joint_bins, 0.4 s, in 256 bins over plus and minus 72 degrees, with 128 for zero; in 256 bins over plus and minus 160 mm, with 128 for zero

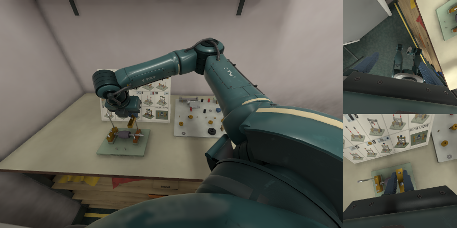R joints 107 36 -105 109 -104 93 118, 488 -188 1006, 33 -32 -89, -71 -70 -1, 17. L joints 136 50 -98 122 130 -98 72, 305 177 1165, 0 0 -100, 0 -100 0, 110. Torso joints 389. Base. Head -42 40. Camera 93 -57 1327, 57 -51 -64, -67 -74 0

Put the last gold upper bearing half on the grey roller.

122 127 125 128 122 124 131 0 128 128 128 128 128 128 128 255 128 128 128 128 128 128
